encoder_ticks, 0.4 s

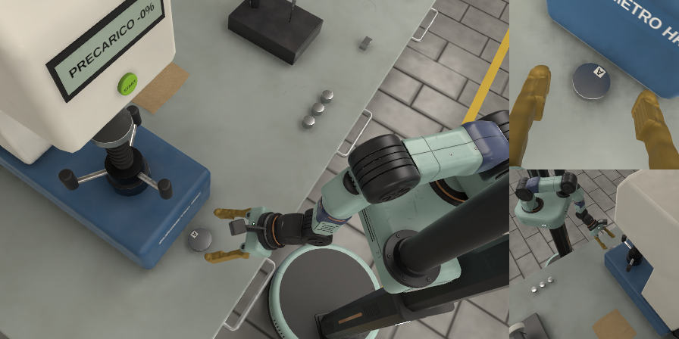R joints -97 71 106 29 -47 -2, 87 412 919, 26 71 -66, 94 -35 0, 78. Torso joints 863. Camera -152 468 1712, 42 -18 -89, -20 -97 10
942,2856,3259,2374,1515,2028,78,863

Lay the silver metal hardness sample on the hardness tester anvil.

960,2914,3170,2368,1542,2010,70,863
